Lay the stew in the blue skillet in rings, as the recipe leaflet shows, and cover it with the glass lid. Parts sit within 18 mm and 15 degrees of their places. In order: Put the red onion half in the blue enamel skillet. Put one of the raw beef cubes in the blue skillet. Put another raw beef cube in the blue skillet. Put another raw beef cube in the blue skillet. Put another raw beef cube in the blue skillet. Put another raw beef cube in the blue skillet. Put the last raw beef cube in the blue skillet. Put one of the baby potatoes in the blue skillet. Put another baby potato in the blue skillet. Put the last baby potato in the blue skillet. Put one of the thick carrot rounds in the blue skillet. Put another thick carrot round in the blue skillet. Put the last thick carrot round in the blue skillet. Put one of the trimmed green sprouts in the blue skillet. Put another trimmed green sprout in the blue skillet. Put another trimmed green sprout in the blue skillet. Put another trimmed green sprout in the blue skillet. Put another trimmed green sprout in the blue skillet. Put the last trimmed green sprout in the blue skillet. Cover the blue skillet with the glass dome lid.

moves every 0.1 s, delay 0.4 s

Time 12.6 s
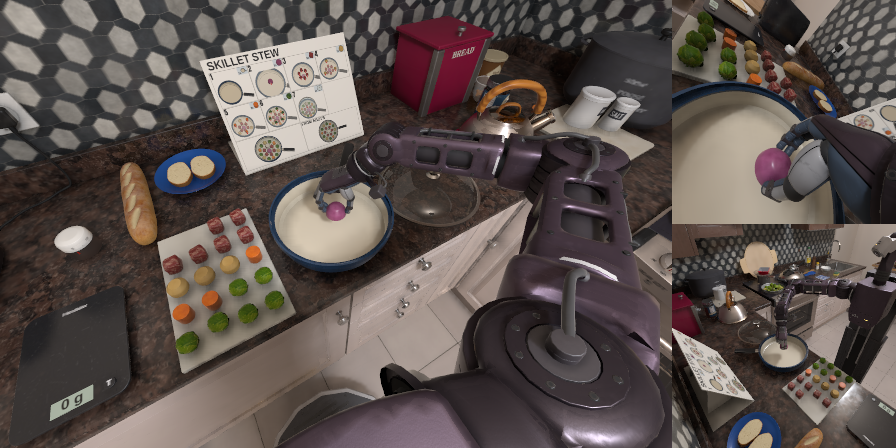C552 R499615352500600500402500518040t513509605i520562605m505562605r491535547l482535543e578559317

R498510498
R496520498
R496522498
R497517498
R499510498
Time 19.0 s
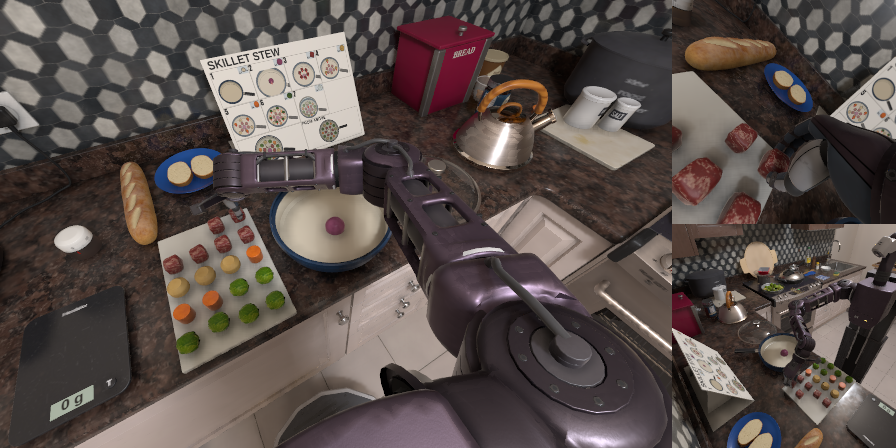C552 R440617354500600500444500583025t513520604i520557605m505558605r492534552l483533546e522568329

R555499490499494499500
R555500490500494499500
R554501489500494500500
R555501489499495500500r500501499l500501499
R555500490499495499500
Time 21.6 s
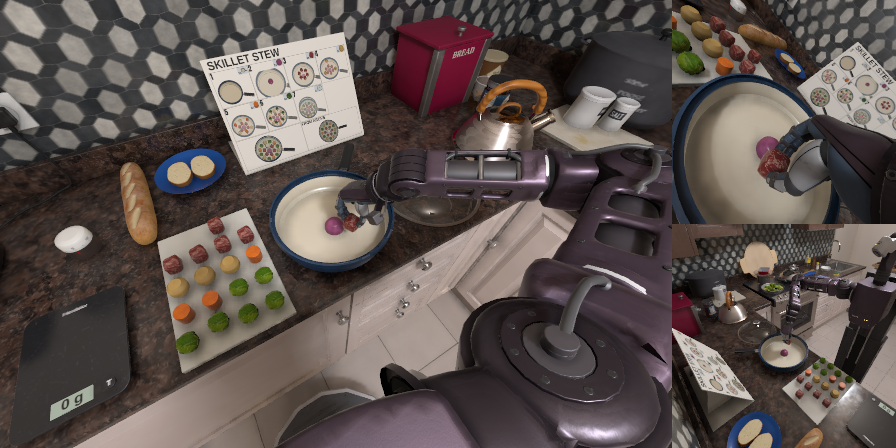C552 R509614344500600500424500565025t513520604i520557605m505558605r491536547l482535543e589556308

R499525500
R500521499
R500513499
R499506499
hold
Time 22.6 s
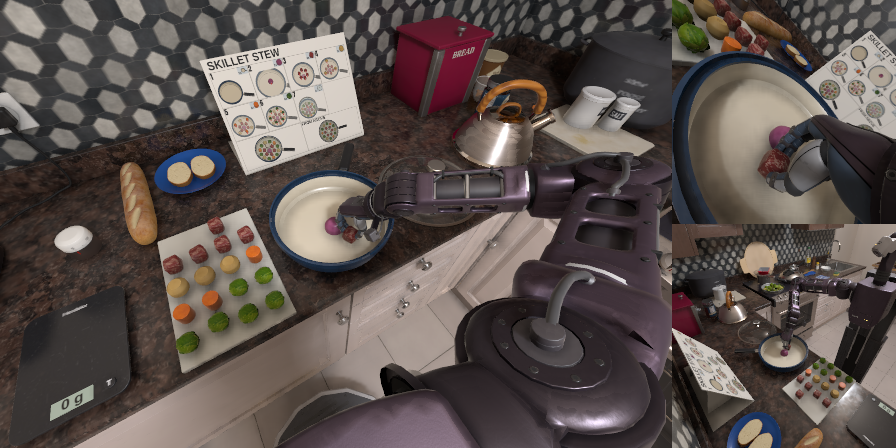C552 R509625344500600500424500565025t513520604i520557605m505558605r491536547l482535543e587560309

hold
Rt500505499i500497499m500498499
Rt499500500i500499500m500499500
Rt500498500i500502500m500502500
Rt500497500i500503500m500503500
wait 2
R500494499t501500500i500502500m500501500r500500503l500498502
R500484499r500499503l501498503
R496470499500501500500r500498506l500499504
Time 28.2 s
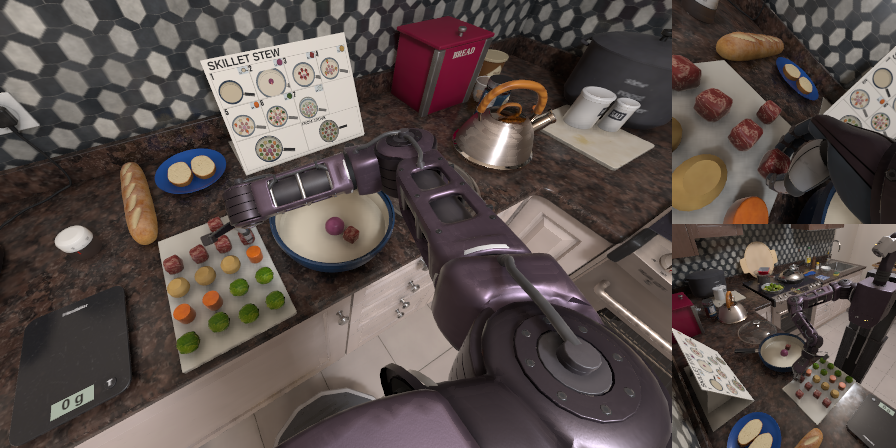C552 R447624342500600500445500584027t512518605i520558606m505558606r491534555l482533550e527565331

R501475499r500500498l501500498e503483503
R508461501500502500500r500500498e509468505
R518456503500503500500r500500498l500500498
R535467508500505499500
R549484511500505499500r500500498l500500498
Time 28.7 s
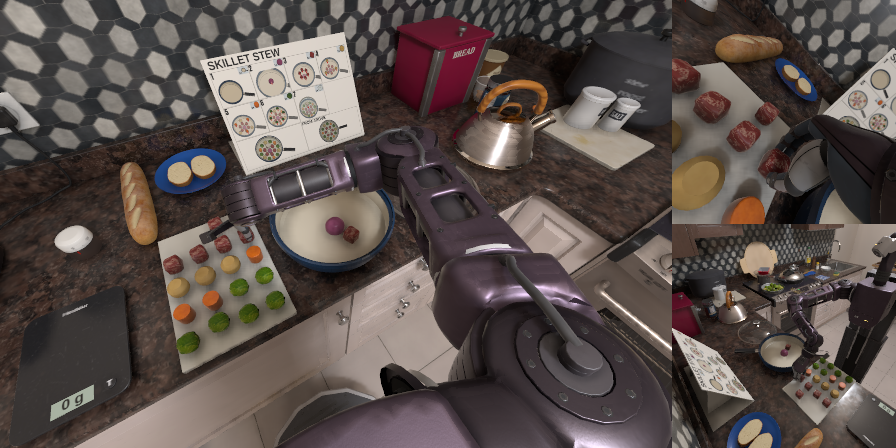C552 R448621342500600500445500584025t513520604i520557605m506558605r491534553l482533548e527564331

R557496513500505500500
R559499513500506500500
R557500513500506500500r500501498l500501499
R557500513500505499500
R557500513500505499500
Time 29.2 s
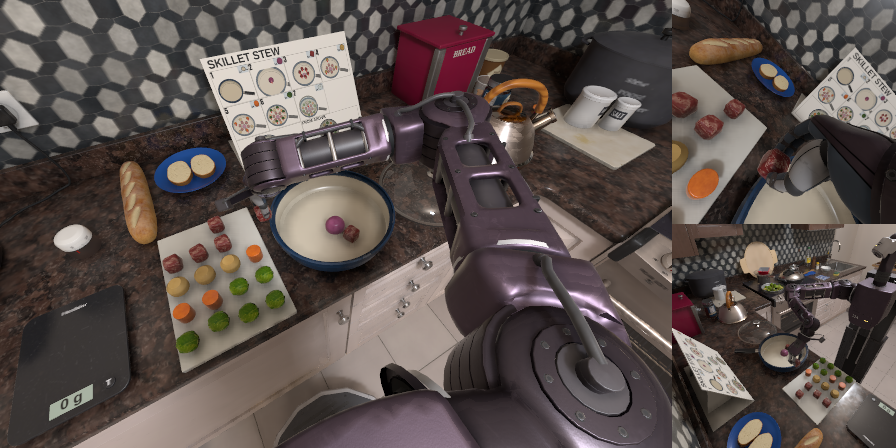C552 R464606346500600500451500587025t513520604i520557605m506557605r492534550l482533545e540552332

R557500513500506500500
R556504513500506500500e543487475
R550509511500505499500e535488477
R532515507500504499500
R514520503500503499500
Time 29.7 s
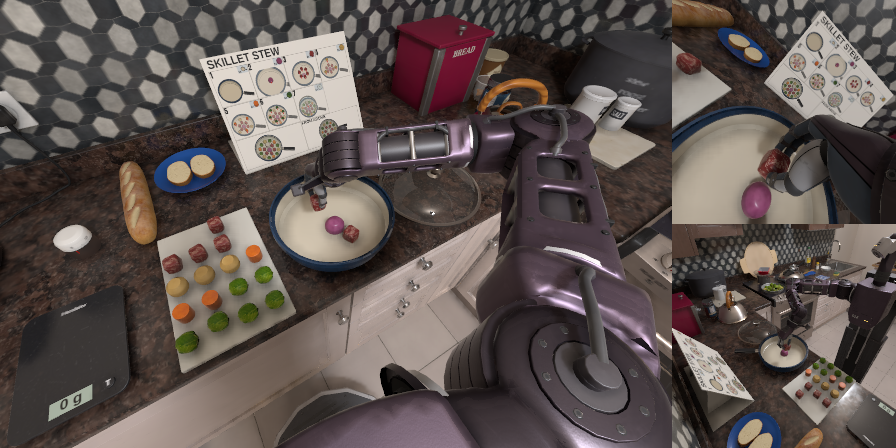C552 R493606353500600500459500591025t513520604i520557605m506557605r492534548l482534543e567552324

R502513501
hold
R499500499
hold
hold
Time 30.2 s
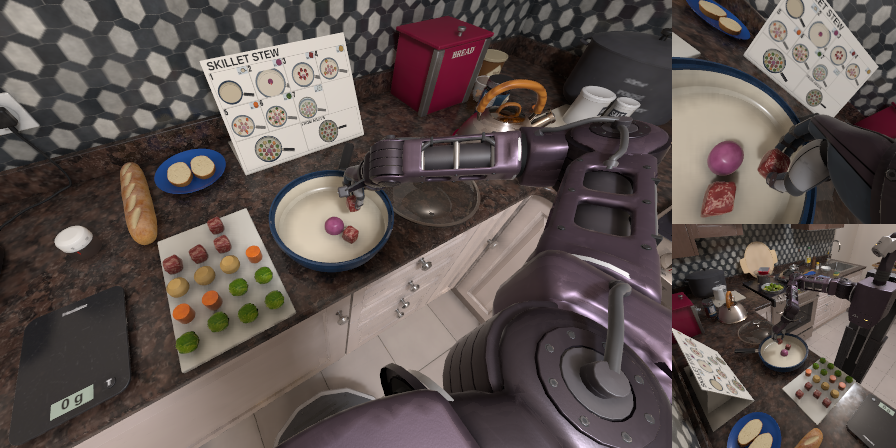C552 R511613357500600500466500594025t513520604i520557605m506557605r492534548l482534543e581551315

R499507499
R498516500
R498523500
R499525500
R499520500
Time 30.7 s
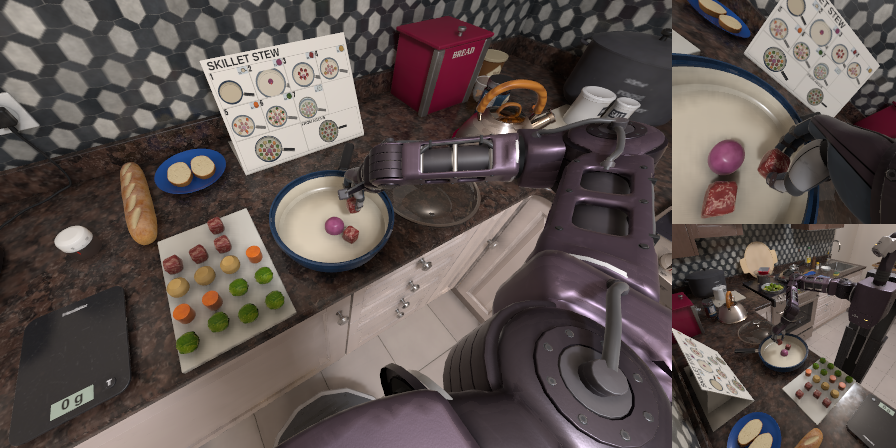C552 R511614357500600500466500594025t513520604i520557605m506557605r492534548l482534543e581552315

R499513500
R499506499
hold
hold
Rt500507498i499497499m499497499r500501500l500501499
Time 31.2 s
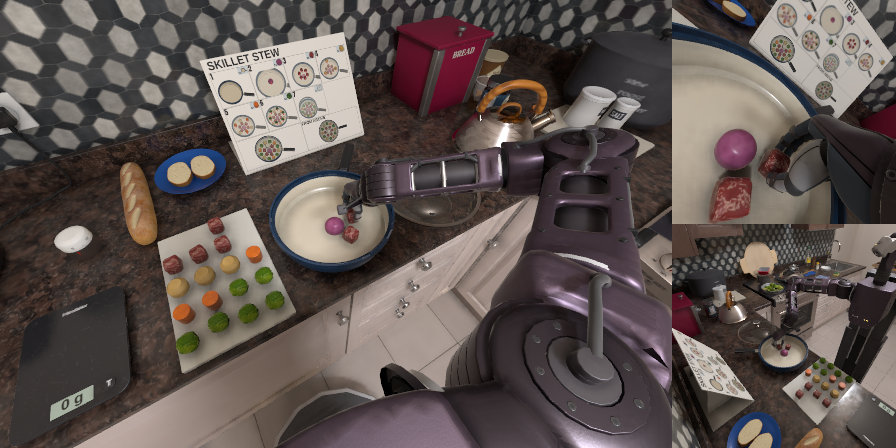C552 R510625358500600500466500594025t513520604i520557605m506557605r492534548l482534543e579555317

Rt500502500i500499500m500499500l500501500
Rt500499500i500501500m500501500r500499500l500499500
Rt500497500i500503500m501503500r500499500l500499500
Rm500503500
hold
R499498499i500502500r500500502l500500502
R499489499r500501504
R498477499i500501500r500500504l501499505
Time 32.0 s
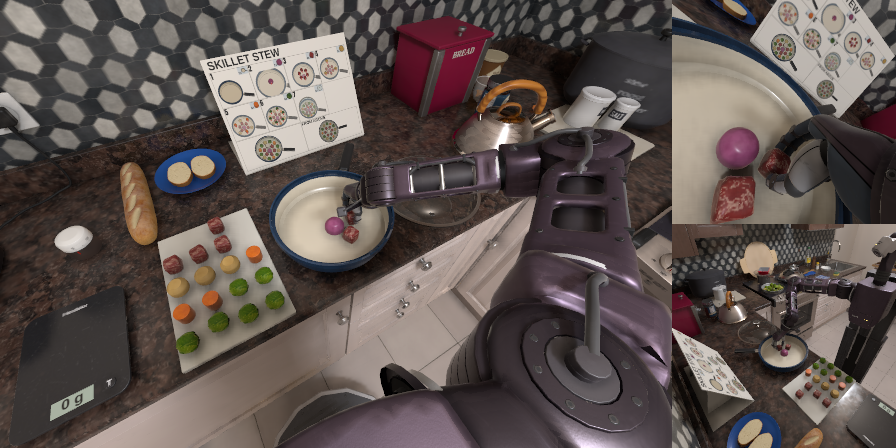C552 R510626358500600500466500594030t512517604i520559605m506560605r492534548l481534543e578556317

R494464499
R487457498500499500500r500500502l500500503e499485502
R470467496r500500502l500500501e483487513
R454484494500498500500l500500501e467493522
R444498493r500500502e455499526
R443501494500498500500l501500501e452500524
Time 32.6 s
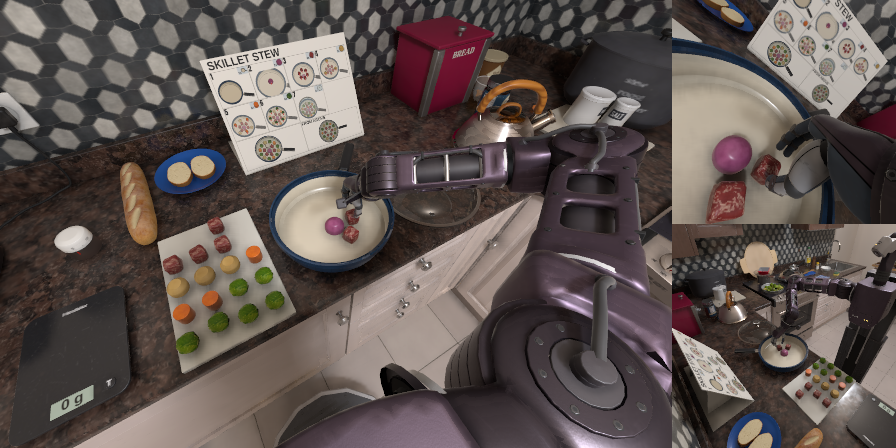C552 R509618358500600500466500594032t512517604i520562605m506561605r492534552l482533548e579554316

R443502493500498500500e449501520
R444501493500498500500e449501517
R444501492
R444501492501498501500
R445502492500498501500
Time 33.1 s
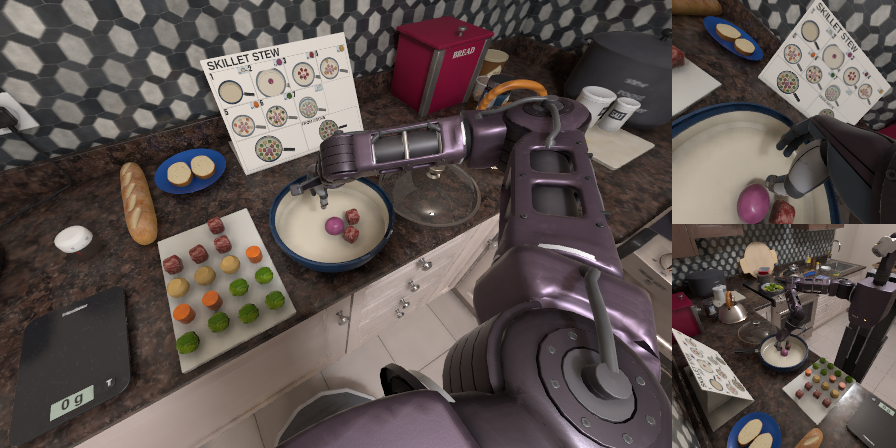C552 R488609355500600500464500593032t512517604i520562605m505561605r492534555l482533549e562550326

R444502493500498500500e446504501
R444502493500498500500e446502498
R445501493501498501500e448502493
R448502493501498501500
R452502493
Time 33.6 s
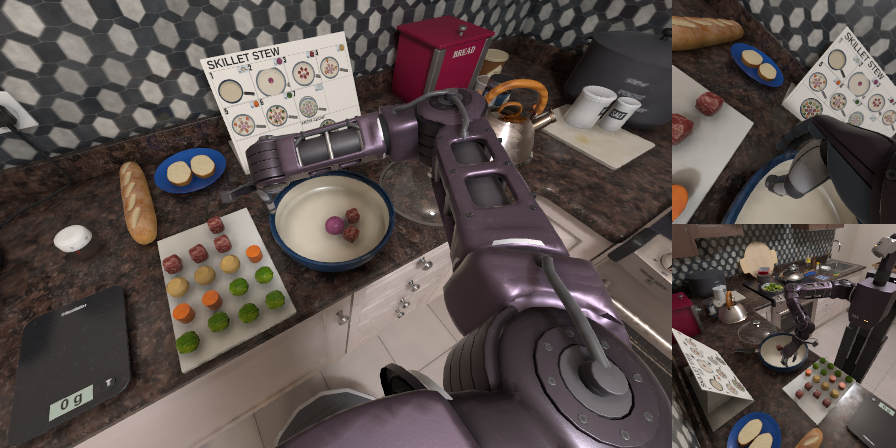C552 R459610352500600500461500592032t512517604i520562605m505561605r492534555l482533550e536551332

R467508494501499500500
R482509497
R494507498
hold
hold
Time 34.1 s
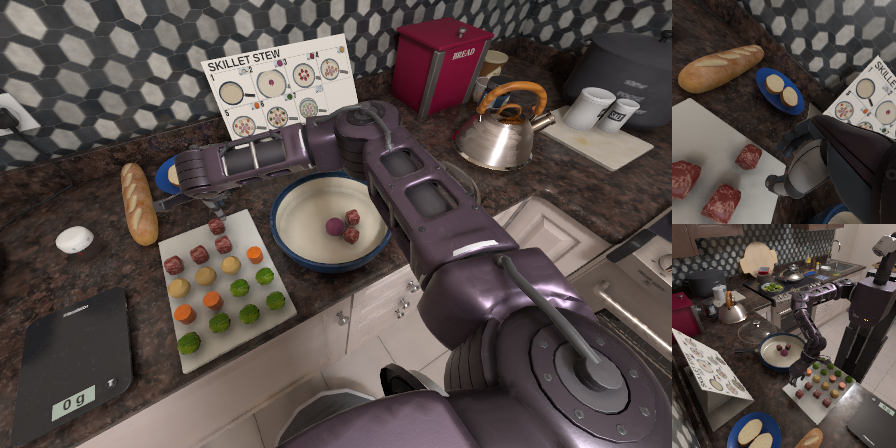C552 R432613349500600499458501591032t512517604i520562605m505561605r492534555l482533550e509554329

hold
hold
R500510499t501494500i500506500m500506500
R500521499
R500524499m500505500
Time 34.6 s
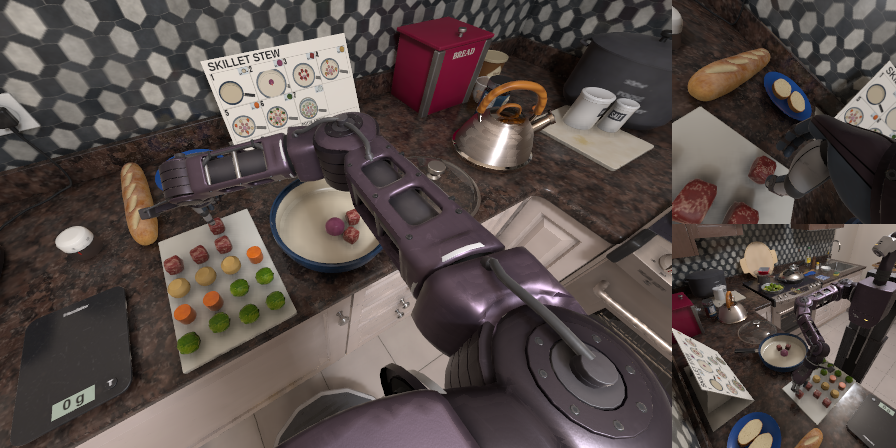C552 R428615348500600500457500590032t512517604i520562605m505561605r492534555l482533550e505557327

R499519499
R499511499
hold
R500500498
hold
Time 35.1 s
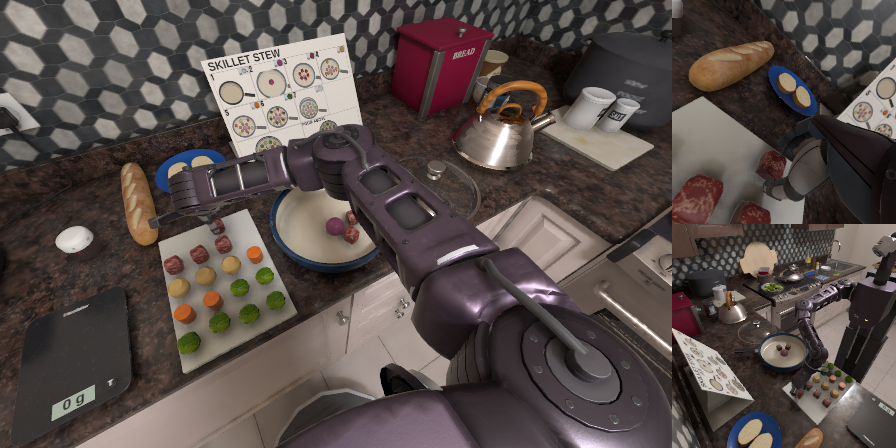C552 R428623348500600500457500591044t513511604i520567605m506567605r492534555l482533550e504561326

hold
Rt500506500i500495500m500495500
hold
Ri500495500m500495500
Rt500504500i500495500m500495500
Rt500504500i500495500m500495500
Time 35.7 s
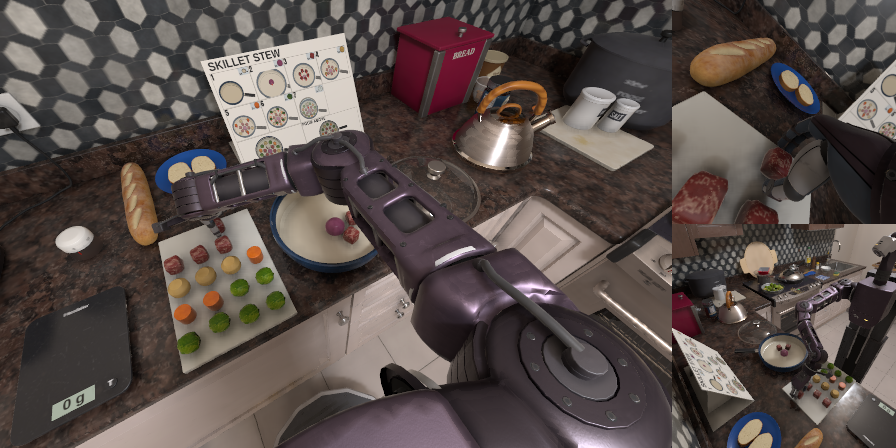C552 R428625349500600500457500591044t513511604i520567605m506568605r492534555l482533550e504563325

Ri500495500m500495500
Rt499504500i500495500m500497500
Rt499499500i500495500m500500499
Rt500504499i499499499m500498499
Rt501509498i499498499m500496499r500500498l500500499
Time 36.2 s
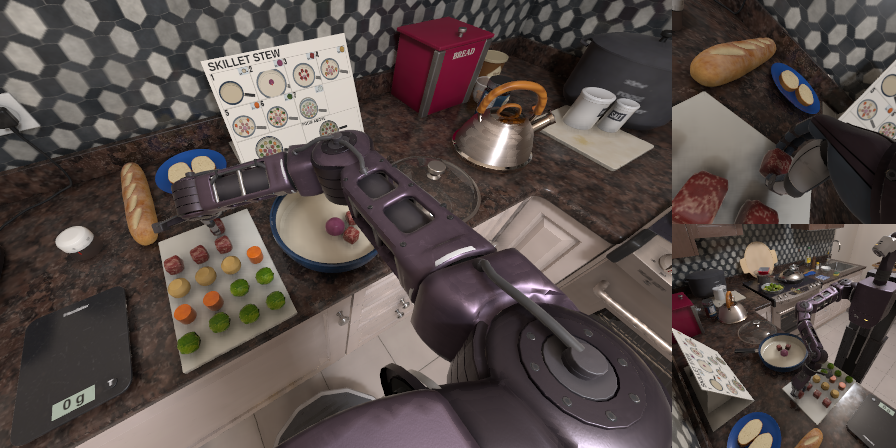C552 R428625348500600500457500591029t513518604i520559605m506560605r492534555l482533550e504563325

R500494499t501511498i499498499m500495499l500500498
R500483499i500496499r500500498e501486503
R503469500500498500500m499495498r500500498l501500498
R510457501500495500500r500500498l501500498
R524460504500493500500i499496499r500500498
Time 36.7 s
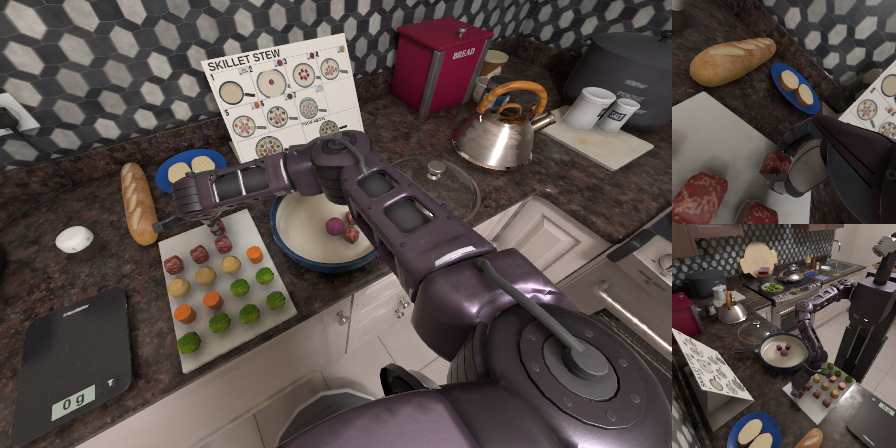C552 R428625349500600500457500591026t513518604i520557605m506558605r492534555l482533549e504563325

R540475508500492500500m500495499r500500498l500500498
R552491511500491500500e557491511
R556497512500490500500r500500498l500500498e561494507
R556499511499490499500e561496502
R556500510499490499500e560498498
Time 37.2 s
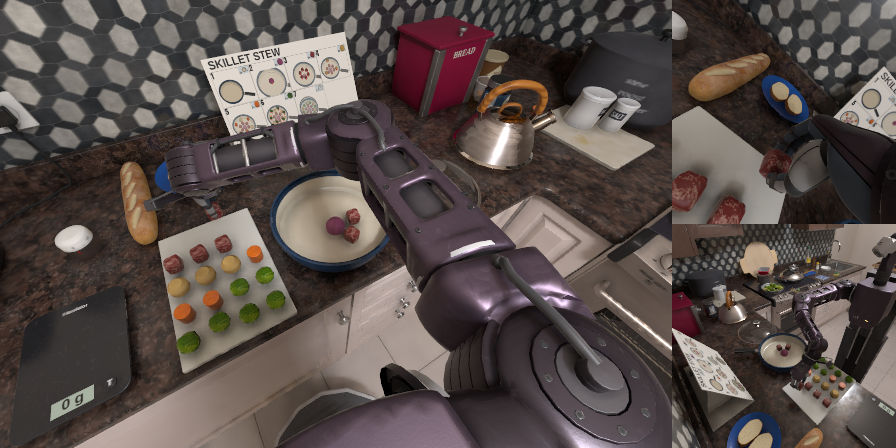C552 R432609350500600500452500588025t513519604i520557605m505557605r492534551l483533546e511552329

R555500511500490500500r499501498l500501499e559498493
R555500511500490500500e557498489
R555502511500490500500e553499486
R552507510500491500500e547501484
R540513508500492500500
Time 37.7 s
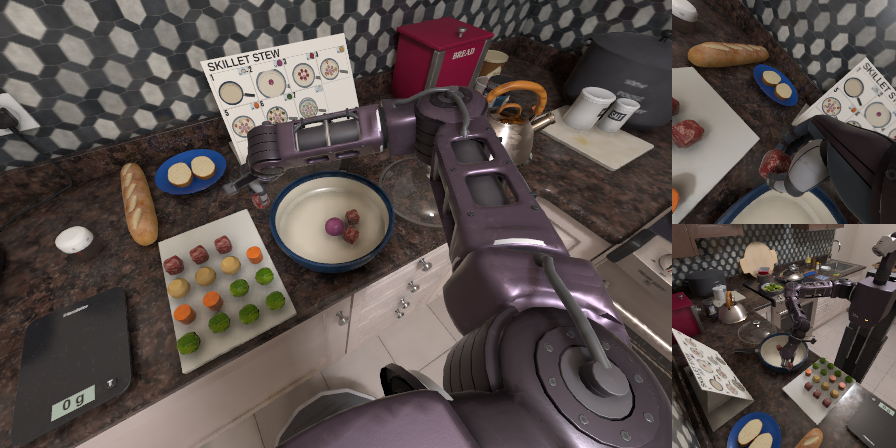C552 R460607356500600500438500578025t513519604i520557605m505557605r492534549l483533544e541550332

R521518503500494499500
R506516500
R500509500500499499500
hold
hold
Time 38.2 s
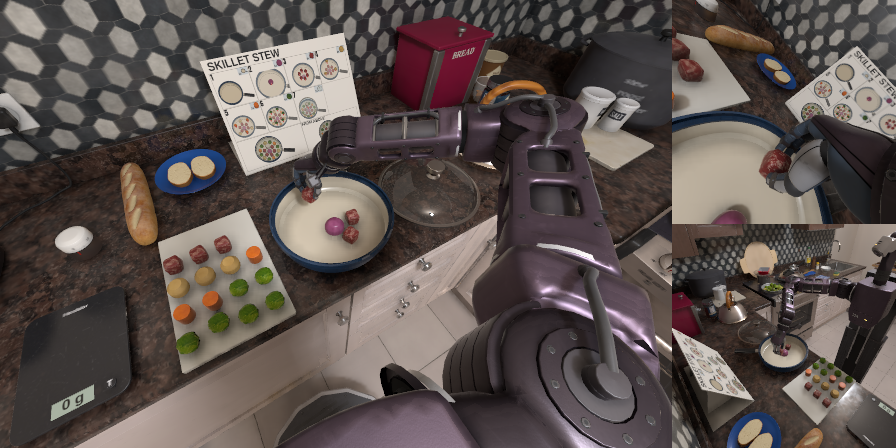C552 R486610362499600500426499567025t513519604i520557605m505557605r491535547l482534543e565550325

hold
R499507498
R498515498
R499523499
R499524499
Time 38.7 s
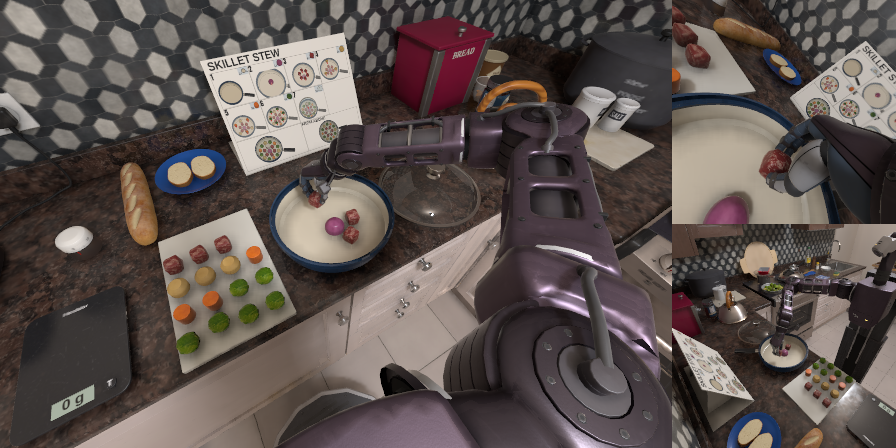C552 R488615362500600500424500565025t513519604i520557605m505557605r491535547l482534543e566552324

R499520499
R499513499
R500506499
hold
hold
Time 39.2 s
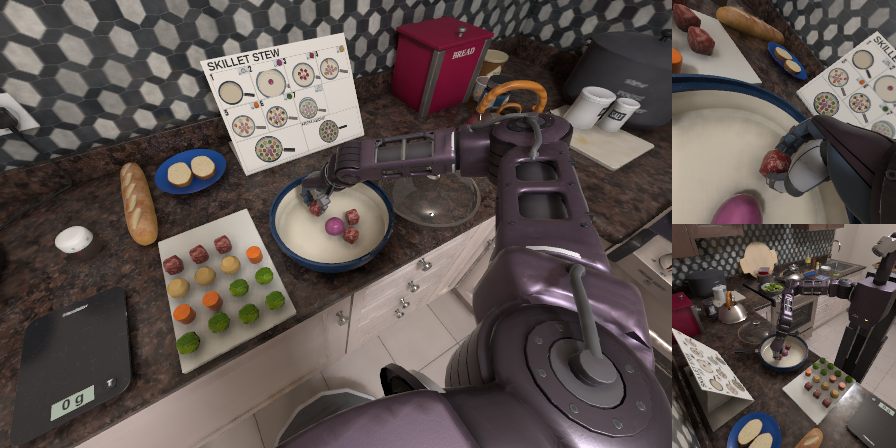C552 R487624362500600500424500565025t513519604i520557605m505557605r491535547l482534543e564556325

Rt501506499i500497500m500496499r500501500l500501500
Rt500502500i500499500m500499500l500501500
Rt500499500i500501500m500501500r500499500l500499500
Rt500497500i500503500m500503500r500499500l500499500
hold
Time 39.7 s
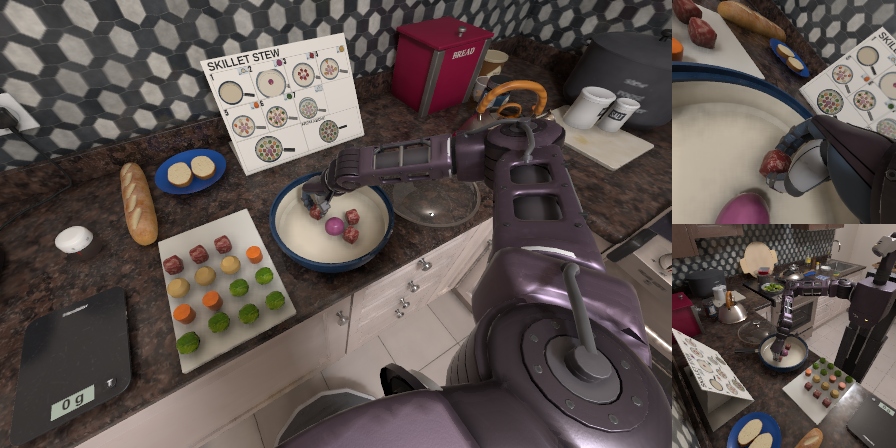C552 R487626362500600500424500565025t513519604i520557605m505557605r491535547l482534543e564557325

hold
R499498499t500501500i500502500m500502500r500500503l501499503
R499488499t500501500
R498475498500499500500
R493462495500495500500r500500504l500500504e503482500
R486457491500490500500l500500503e499479502
R471468484500485500500r500500504e488485506
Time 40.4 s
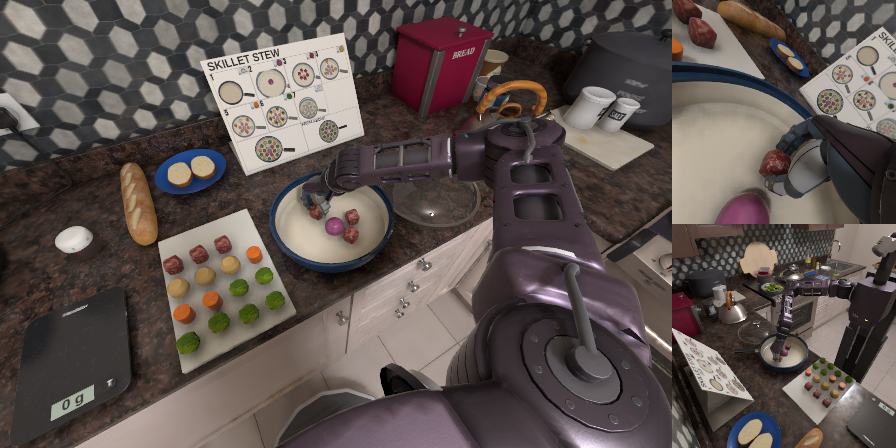C552 R487626362500600500424500565032t513517604i520561605m505561605r492534549l482533545e564557325

R457486477500482500500r500500502l500500502e474493511
R449498473500480500500
R448501473500480500500
R450502473500480500500
R451502472500480500500e458502508
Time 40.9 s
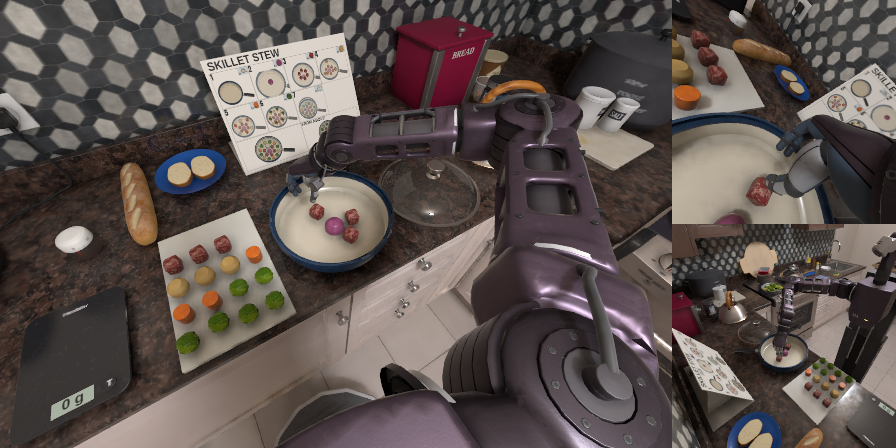C552 R479610358500600500415500552032t513517604i520561605m505562606r492534555l482533549e563550326

R450501472500479501500e455501506
R450501472500480501500
R449501472500480500500
R450502472500480500500
R449501472500479501500
